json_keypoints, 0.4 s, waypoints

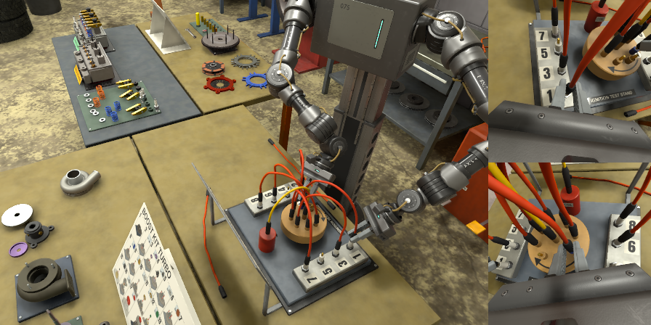R 555 124 942, 70 1 -71, 1 -100 0, 15. L 566 325 920, 52 -47 -71, -67 -74 0, 15. Base. Camera 1336 498 1876, -57 -47 -68, -65 76 2
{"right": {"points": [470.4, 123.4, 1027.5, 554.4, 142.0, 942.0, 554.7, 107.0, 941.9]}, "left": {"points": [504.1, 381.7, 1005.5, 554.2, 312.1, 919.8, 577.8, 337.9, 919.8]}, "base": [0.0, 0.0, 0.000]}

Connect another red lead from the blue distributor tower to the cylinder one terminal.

{"right": {"points": [471.4, 122.6, 1009.0, 555.0, 133.7, 923.1, 555.2, 113.7, 923.0]}, "left": {"points": [503.7, 381.2, 986.3, 558.3, 317.0, 900.3, 572.1, 332.1, 900.2]}, "base": [0.1, 0.0, 0.000]}
